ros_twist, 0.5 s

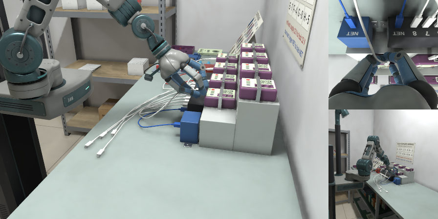R 601 52 924, 66 3 -75, 50 73 47, 20, tips 0 -2 158, 13 0 159, 0 38 157, -37 0 156. Base. Camera 743 -795 1276, -26 86 -44, 96 28 -1

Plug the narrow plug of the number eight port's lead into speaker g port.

twist: {linear: {x: 0.000, y: 0.000, z: 0.000}, angular: {x: 0.00, y: 0.00, z: 0.00}}
gripper: {position: 0.000}
thumb: {thumb_x: 0.000, thumb_y: 0.000, thumb_z: 0.000}
index: {index_x: -0.002, index_y: 0.000, index_z: -0.001}
middle: {middle_x: 0.000, middle_y: -0.003, middle_z: -0.001}
ring: {ring_x: 0.001, ring_y: 0.000, ring_z: -0.001}
cmd_vel: {linear: {x: 0.000, y: 0.000}, angular: {z: 0.000}}
